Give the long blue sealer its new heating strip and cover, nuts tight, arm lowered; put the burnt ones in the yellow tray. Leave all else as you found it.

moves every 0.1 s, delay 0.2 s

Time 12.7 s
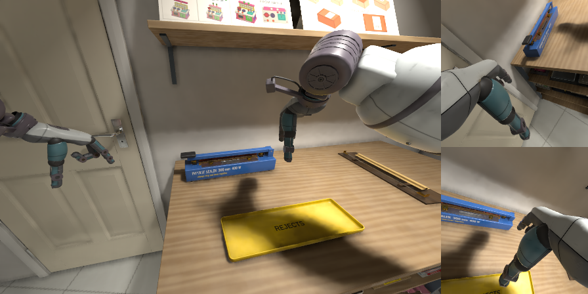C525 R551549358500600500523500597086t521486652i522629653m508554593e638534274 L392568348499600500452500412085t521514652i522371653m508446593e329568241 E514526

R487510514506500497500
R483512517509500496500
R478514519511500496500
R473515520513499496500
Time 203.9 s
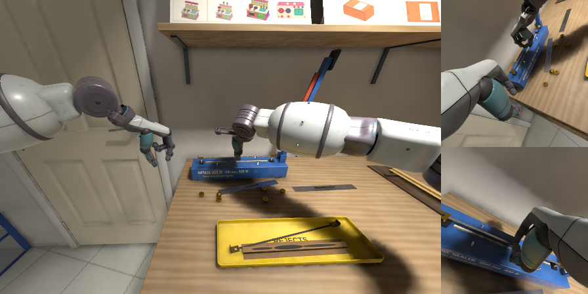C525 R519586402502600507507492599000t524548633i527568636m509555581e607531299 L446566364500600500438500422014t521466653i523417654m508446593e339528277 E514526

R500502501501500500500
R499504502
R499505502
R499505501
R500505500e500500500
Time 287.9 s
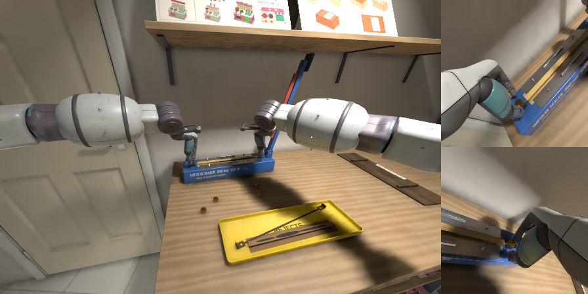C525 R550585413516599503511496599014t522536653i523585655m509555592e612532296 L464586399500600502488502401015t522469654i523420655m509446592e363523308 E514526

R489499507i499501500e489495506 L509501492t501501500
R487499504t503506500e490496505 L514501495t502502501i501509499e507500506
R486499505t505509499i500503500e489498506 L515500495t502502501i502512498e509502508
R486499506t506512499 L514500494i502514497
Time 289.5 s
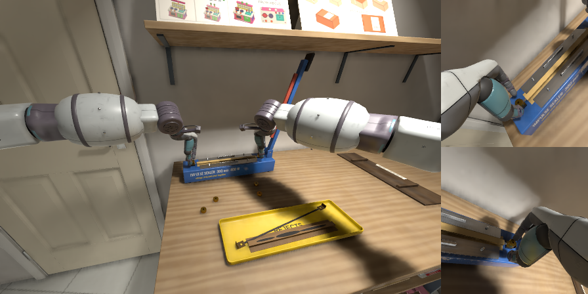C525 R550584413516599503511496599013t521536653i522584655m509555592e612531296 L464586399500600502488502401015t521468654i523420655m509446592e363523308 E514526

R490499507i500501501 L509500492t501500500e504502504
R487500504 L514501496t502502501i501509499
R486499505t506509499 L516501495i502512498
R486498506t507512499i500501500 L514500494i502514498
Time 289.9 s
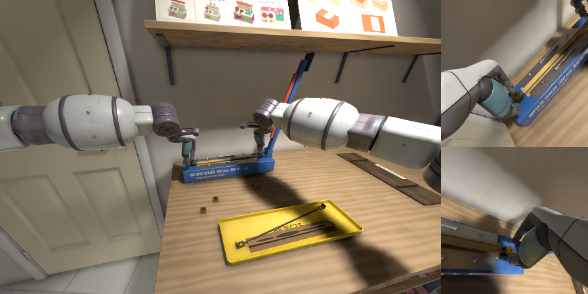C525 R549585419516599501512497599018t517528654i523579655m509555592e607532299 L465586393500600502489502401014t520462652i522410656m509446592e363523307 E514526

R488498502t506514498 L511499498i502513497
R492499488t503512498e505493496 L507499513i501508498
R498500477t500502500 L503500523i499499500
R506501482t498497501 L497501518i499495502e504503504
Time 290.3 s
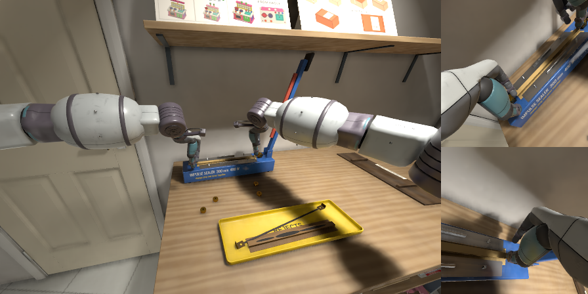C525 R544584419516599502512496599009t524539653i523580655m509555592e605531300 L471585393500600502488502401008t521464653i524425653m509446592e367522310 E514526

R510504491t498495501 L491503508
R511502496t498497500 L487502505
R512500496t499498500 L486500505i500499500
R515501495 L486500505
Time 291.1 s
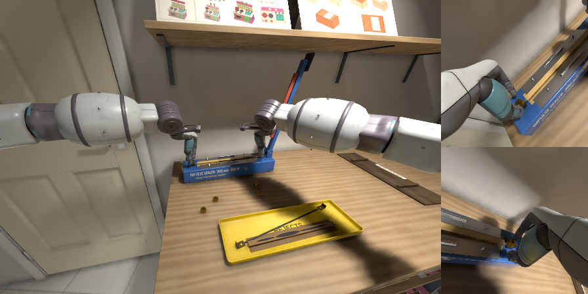C525 R550584413516599503511496599014t522536653i522585656m509555592e612531296 L464585399500600502488502401014t521468654i523420655m509446592e363523308 E514526

R490498507i500501500 L509500492t501500500
R487500503t503507499 L514501495t502502501i501508499
R486499505t505509499i499503501 L516500495i502511498
R486498506t506512498 L514499494i502514497e508500507
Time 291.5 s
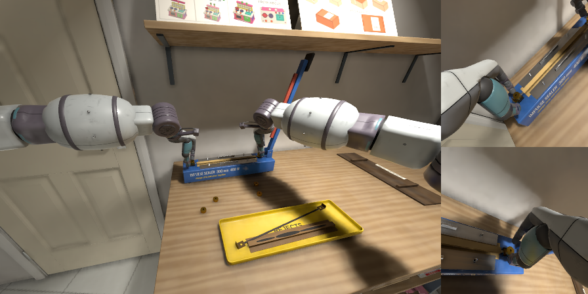C525 R549585419516599501512497599018t517528654i523578654m509555592e607531299 L465586393500600502489502401014t520462653i522410656m509446592e363523307 E514526

R487497502t505514497i500501500 L511499498i502513497
R492499488t503513498 L507500513i501508498
R499500478t500502500e516495490 L503500524i500498501
R507502482t498496501 L497501518i499495502
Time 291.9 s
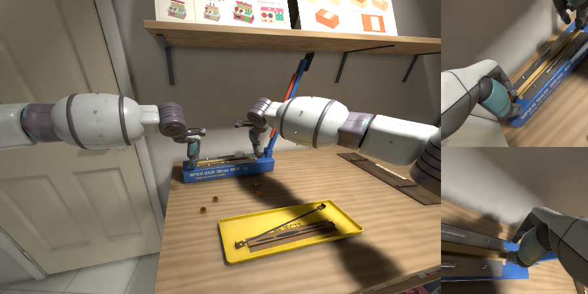C525 R543584419516599502512496599008t523539652i523580655m509555592e605531300 L471585392500600502488502401008t521464654i524424653m509446592e367522310 E514526

R510502491 L491501507
R510502495 L487502504
R512501496t499498500 L486501505i500499500
R515502496 L487501505t496499499
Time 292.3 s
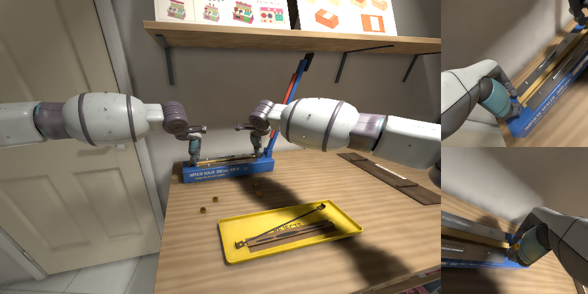C525 R545585413516599503511496599011t522537653i524582655m509555592e610531297 L469586399500600502488501401011t524465654i523421655m509446592e367522311 E514526

R514503498i499494499 L490501503t494495499
R504504506i500492499 L498500495t494492498e496503497
R496504512i500491499 L503500490t496491498e497504498
R494503509i500493499 L503501492t498492498
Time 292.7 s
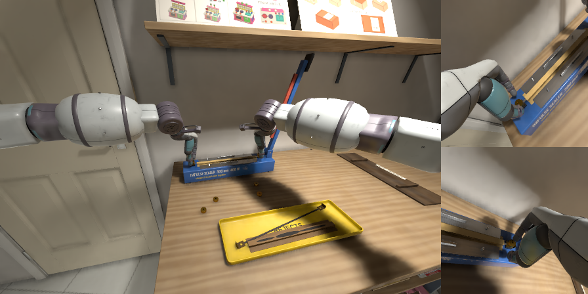C525 R550584413516599503511495599014t521536653i522585655m509555592e612531296 L464586400500600501488501401016t522470654i523420655m509446592e364523309 E514526

R497502504 Lt501497500
Lt502501501
Ri500499499 Lt502503501
hold
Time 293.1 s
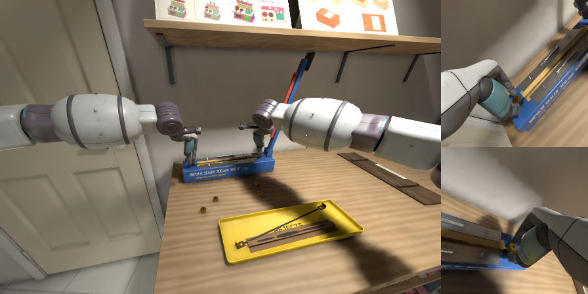C526 R549585415516599502512496599010t521536653i523578655m509555592e610531297 L466586396500600502488502401008t519462653i523420655m509446592e364523308 E514526

Ri499500500
R504501504i499501500 L496500496
R509501510500500499500 L492500489
R505500510i499502500 L495500489
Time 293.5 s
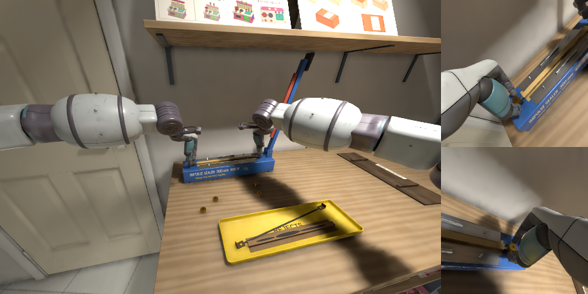C525 R549585415516599502512496599011t521536653i523578654m509555592e610531297 L466586396500600502488502401011t521464653i523420655m509446592e363523308 E514526

R495500506i500502501e491498506 L504501493
R488501504500500500500t501506500e490495505 L511502496499500500500i501509498
R486500504t504508499e489496506 L514502496i501512498
R486499505t506511499e488501508 L514500494i502514497
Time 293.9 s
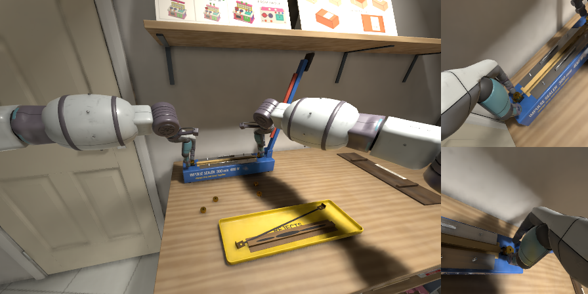C525 R549585419517599501512497599018t517529654i523580655m509555592e607531299 L465586394500600502489502401015t521464653i522411656m509446592e363523307 E514526

R486499506t507514498e488500507 L513500494i502514497
R489498496t505514498 L509499505i502512497
R494498481t502510498 L505499521i500503500
R502501478t499499500 L500501521i499496502
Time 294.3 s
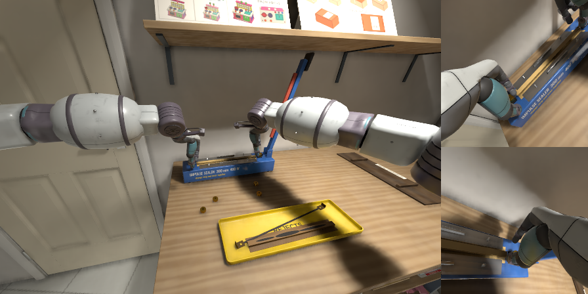C525 R544585420517599501512497599010t523537653i523580655m509555592e603530301 L470586392500600502488502401009t521465653i524424653m509446592e366522310 E514526

R509501488t498495501 L494501512i499494502e500505501
R511501494 L489502505
R510501495t498497501 L486501505
R513501495t499498500i499498499 L486500505
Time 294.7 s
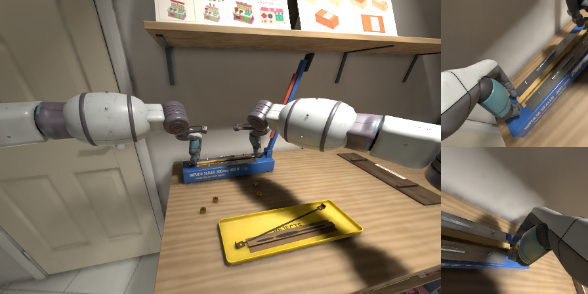C525 R545585413517599502512496599010t523538653i524581655m509555592e609531298 L469586399500600501488501401011t522465654i523421655m509446592e367523311 E514526

R516502496i499495499 L488500505t496495499
R513503507i500491498 L491500494t495491498
R507504521i501489498e487501509 L494500479t497490498
R499502522i501492498e482500512 L499500479t498492498
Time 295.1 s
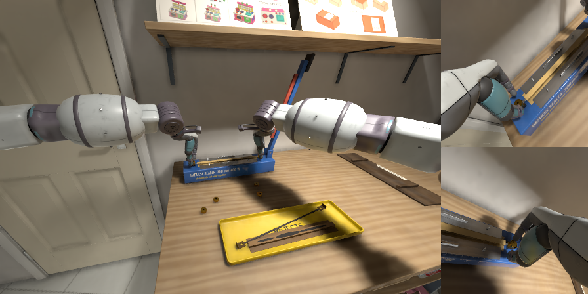C525 R550585412517599502512496599015t522536653i522587656m509555592e612532296 L464586400500600501488501401017t522471654i523420655m509446592e364524309 E514526

R491500512i500498500e487500508 L506501489t501499500
R488498505i500502501e490499506 L512500495t501502501i501507499
R487500504t505508499e490498505 L515501495i501509498
R486498505t506510499i500502500e489499506 L515500494t501502500i502513497
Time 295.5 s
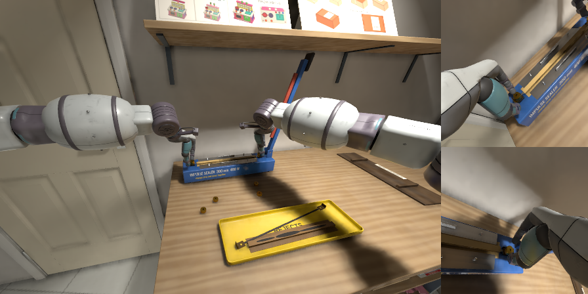C525 R549585418517599501512497599017t517529654i524577654m509555592e607531299 L465585394500600502489502401013t520462653i522411656m509446592e363523307 E514526

R485497506t506513499e488500507 L513500494i502513497
R489499496t504514498e498499501 L509500505i501510498
R495500481t501507499e512497493 L505499522i500501500
R503500478t499499500e517497490 L500500522i499496501
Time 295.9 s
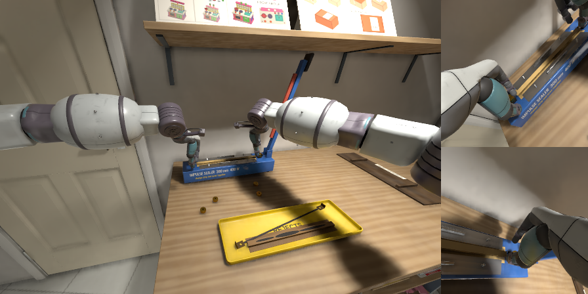C525 R544584420517599501512497599010t523537653i524580655m509555592e603530301 L470585392500600502488502401009t521464653i524423653m509446592e366522310 E514526

R509502487t498496500 L494503511
R510501495t498496500 L489502505
R510501496 L486501505
R513502495i499499500 L486500505i500499500
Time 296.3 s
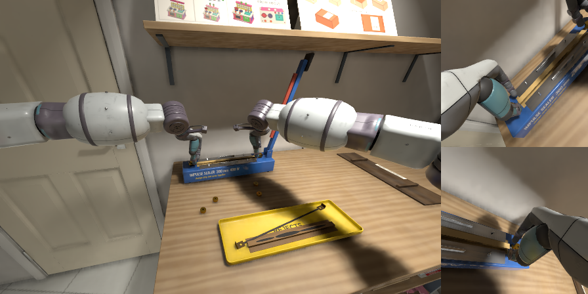C525 R545585413517599502512496599010t522538653i524581655m509555592e609531298 L469586399500600501488501401010t522464653i523421654m509446592e367523311 E514526

R516502496i499496500 L487501505t495496500
R513504507 L490502494t494493499
R507506522i500493499e487502509 L494502480t495491499e486505489
R499505523i500496499 L499502480
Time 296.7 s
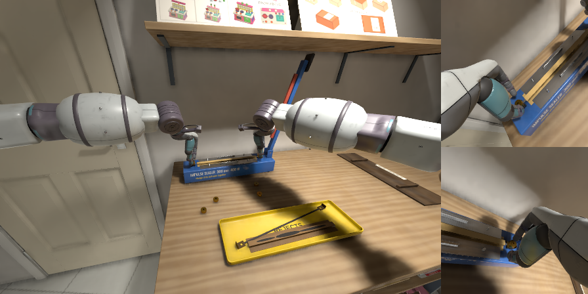C525 R550584412517599503511495599013t521536653i523584656m509555592e612531296 L464586400500600501488501401016t523470654i523420654m509446592e364523309 E514526

R491500512i500499499 L506500489t501500500
R488499504t502504500i500501500 L511501494
R487500504t506507500 L515501495t502502500i501509499
R486500506t507509499 L515502495i502512499
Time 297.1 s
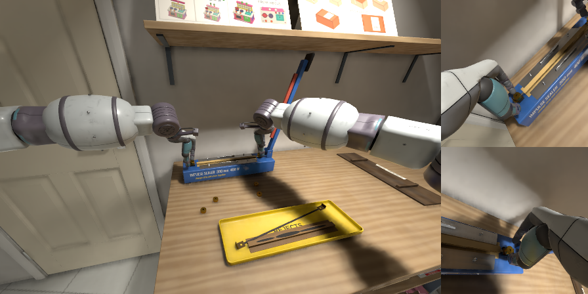C525 R549585419517599501512497599017t517529653i523578654m509555592e607531299 L465586394500600502489502401013t520463653i522412655m509446592e363524307 E514526

R485499506t507512499i500501500 L513501495i502513499
R489500496t505513498 L509501506i501509499
R495500480t501506499e512495493 L505500521i500501500
R503501478t499498500 L500500522i499496500
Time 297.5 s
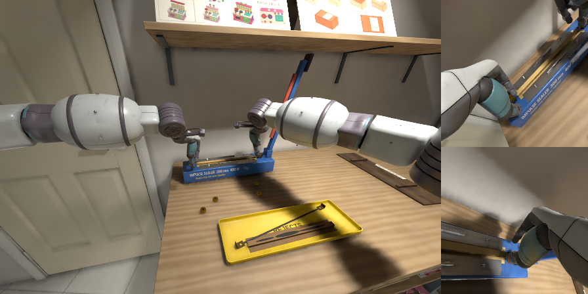C525 R544585420517599501512497599010t523537653i523580655m509555592e603532301 L470586392500600502488502401009t521464653i524423655m509446592e366522310 E514526

R509501487t498496500 L494501511
R511501495 L489501505
R510501496 L486501505i500498500
R513501495t499499501 L486500505e493505495
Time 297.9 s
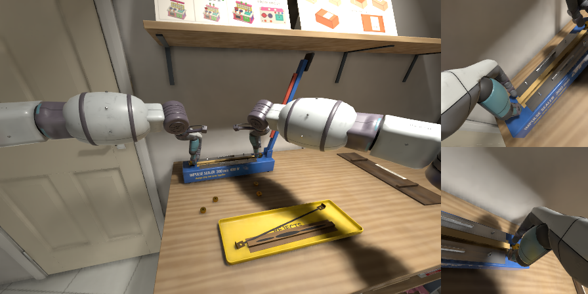C525 R545585413517599502512496599011t523537653i524581655m509555592e609531298 L469586399500600501488501401010t522464653i523421655m509446592e367522311 E514526

R515502496 L487501505t495497499e493505495
R513504507i499492499 L490502494t494493498e490504492
R508505522i500492499 L494502480t495491498e486504488
R500504523 L499502479t498495499
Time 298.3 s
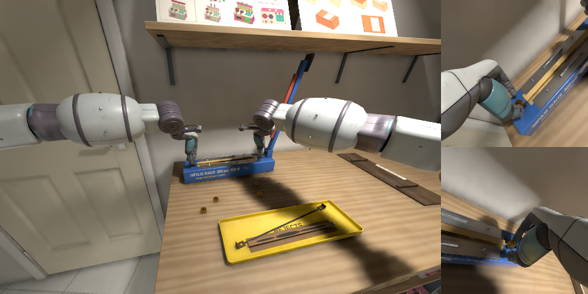C525 R550584412517599503511495599014t522535654i523584655m509555592e612531296 L464586400500600501488501401016t523470654i523419655m509446592e364524309 E514526

R491500512i500499500 L506501489t501500500
R488499504t502504499i500502500 L511500494t502501501i501506500
R487500504t505507498e489496506 L515501495i501509499
R486499506t506510498 L515501495i502513498
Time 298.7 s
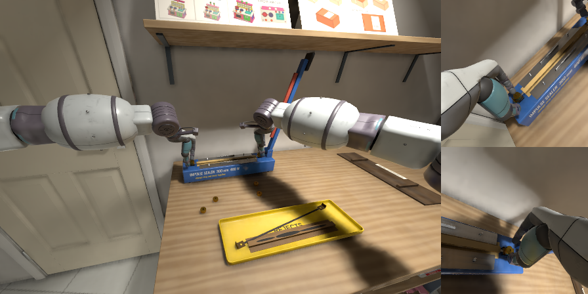C525 R549585418517599501512497599017t517529654i523578655m509555592e607532299 L465585393500600502489502401014t520463653i522411656m509446592e363523307 E514526

R485498507t507512498 L513501495i502514498
R489499496t505513498 L509501506i501510498
R495500480t501506499 L505500522i499500500
R503501478t498498500 L500500522i499496501
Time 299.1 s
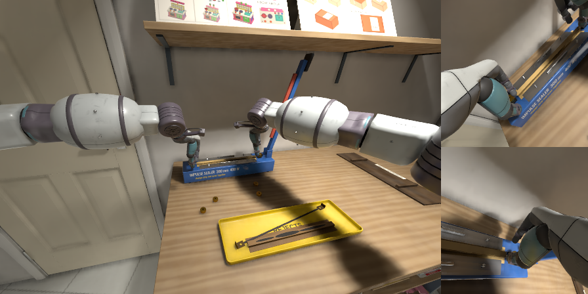C525 R544585420517599501512497599010t523537653i523580655m509555592e603531301 L470585392500600502488502401008t521464653i524424654m509446592e366522310 E514526

R508502487t498496501 L494501511i499495501e500505501
R511502494t498496501 L489501505
R510501496 L486501505t500501500i500498500
R514501496i499499500 L486501505
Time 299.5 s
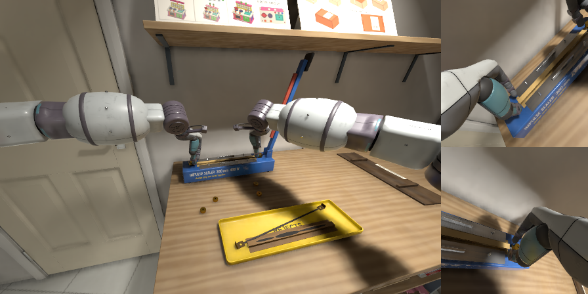C525 R545585413517599502512496599010t522537653i524581655m509555592e609531298 L469586399500600501488501401010t522464653i523421655m509446592e367523311 E514526

R516502496i499497500e509497494 L487502505t495497499
R509505502i499496499 L494502499t494494498
R499506512i500497500 L502502491t495492498
R496506513 L504502491t497493498
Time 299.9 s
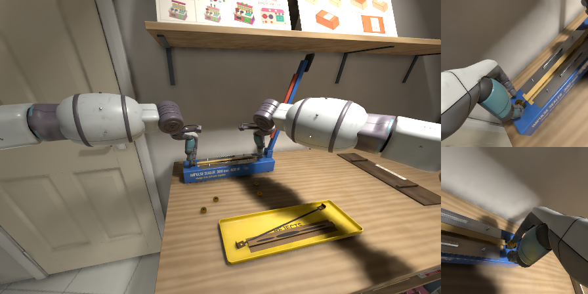C525 R550584412517599503511495599012t521536653i523582655m509555592e612530296 L464585400500600501488501401016t523470654i523420655m509446592e365523309 E514526

R496506508i499503501 Lt500498500
R499504503i499503501 L501501499t502501501
Ri499502500
Ri500501500
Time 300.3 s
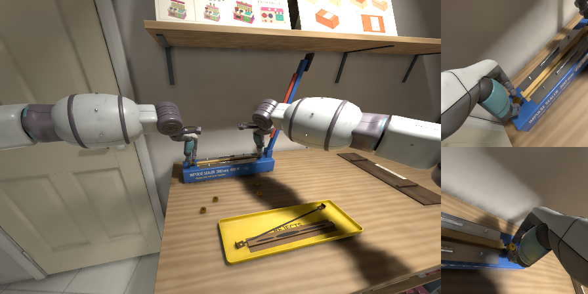C525 R549585415517599502512496599011t521536653i523579655m509555592e609531297 L466586397500600501488501401009t519463652i523420655m509446592e364523308 E514526

hold
R501500502 L498500499
R506500508 L493500492
R508500512500501500500 L492500488
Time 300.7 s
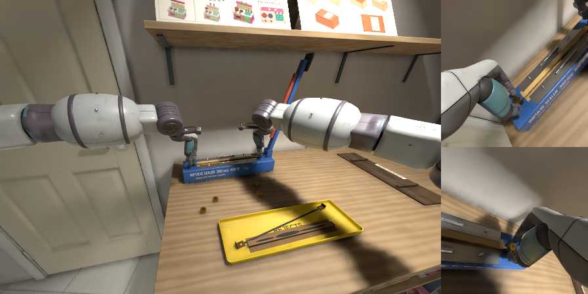C525 R549585415517599502512496599011t521536653i523580655m509555592e609531298 L466586397500600501488501401011t521464653i523420655m509446592e364523308 E514526

R501499508 L499500490
R492500505t501505499 L508501495i500507499
R488501504t502508499 L513502496i501511498
R486500505t504510499e489498506 L515502495i502513498
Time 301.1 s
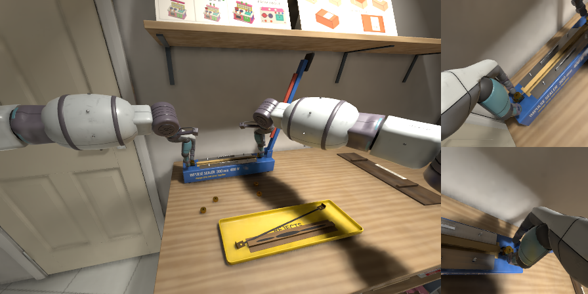C525 R550585419517599501513497599017t519530654i523580655m509555592e607531299 L464585393500600502489502401015t521464653i522411656m509446592e362523307 E514526

R486499506t506512499e488496506 L514501494i502514498e506501506
R486500502t507514498 L511500498i502513498
R491502488t505511498 L507501514i500504499
R498501478t501501500 L503500524i499497501
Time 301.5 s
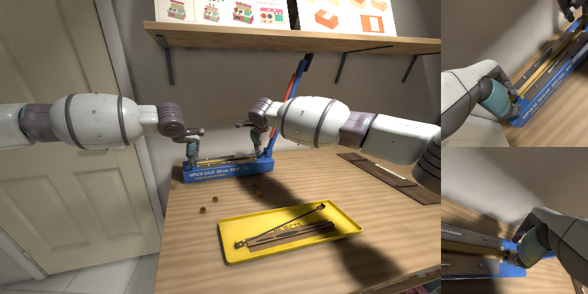C525 R545584420517599501513497599012t521535654i523580655m509555592e603531302 L470585392500600502488502401009t521464653i524423654m509446592e365523310 E514526

R507501482t499496501 L497501518i499494501
R510501491t498495501 L491501507
R511501495 L487502504501500500500
R512501496t499498500e510497493 L486501505
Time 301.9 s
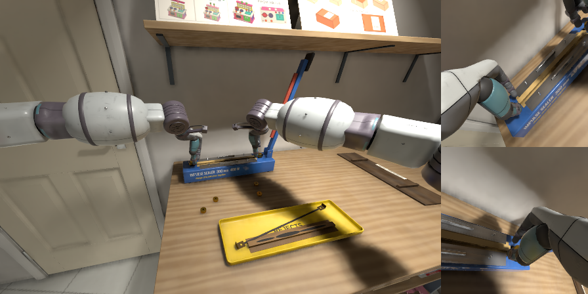C525 R545585413517599502513496599009t523538653i523580655m509555592e608531298 L470586399500600501488501401010t521464653i523421655m509446592e367522311 E514526

R515502496 L487501505
R515504501 L489502501t495496499
R509506516 L492502487t495494498e489506491
R504505525i499499500 L496502478t497494498
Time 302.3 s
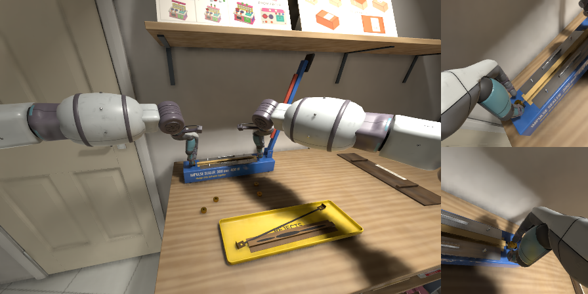C525 R549584412517599503512495599012t522536653i523581655m509555592e612530296 L465586400500600502488502401015t524469654i523420655m509446592e365523309 E514526

R496503518i499501500 L503502484t500498499
R490499507 L509501492t501501500
R488500504t503507499i500501500 L513501495t501502501i501507499
R486500505t505508499 L515502495i502510499
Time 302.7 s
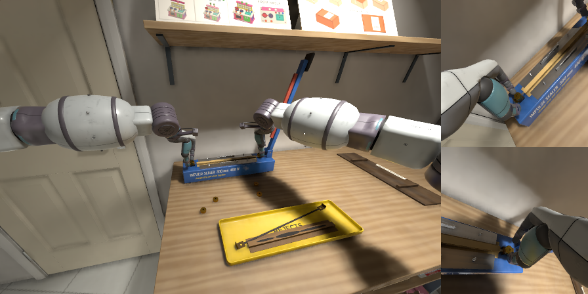C525 R550585418517599501513497599017t518530654i523580655m509555592e607531299 L464586394500600503489503401013t520463652i522413656m509446592e362524307 E514526

R485500506t508509499 L515502494i502512498
R486501502t508510499 L511502499i502510498
R492502488t505507499e506496496 L507500515i500504499
R498501477t499500500e516494490 L503500524i499498500
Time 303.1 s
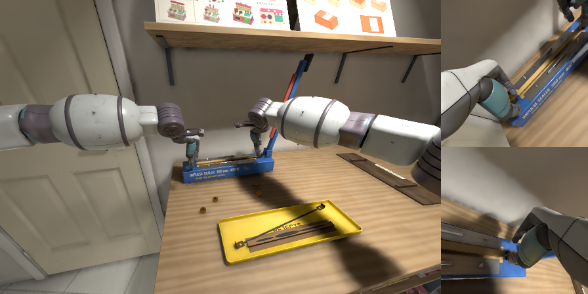C525 R545584420517599501513497599011t522536653i523580655m509555592e603531302 L470586392500600502488502401010t521465653i524422655m509446592e365523309 E514526

R506501482t498497500 L497500517i499496501
R510501491t498496501 L491501507
R511501496t499498500 L487502504
R512501496t499499500 L486501505i500499500e493506495
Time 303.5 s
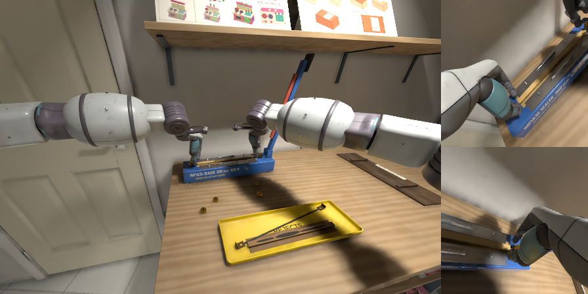C525 R545585414517599502513496599010t523537653i523581655m509555593e608531298 L470586399500600502488502401011t521465653i523421655m509446592e367522311 E514526

R515502496i499498500 L487501505
R513504499 L489502501t496496499
R503507508i500497499 L492502488t495494499
R496508513 L495503478t497494499
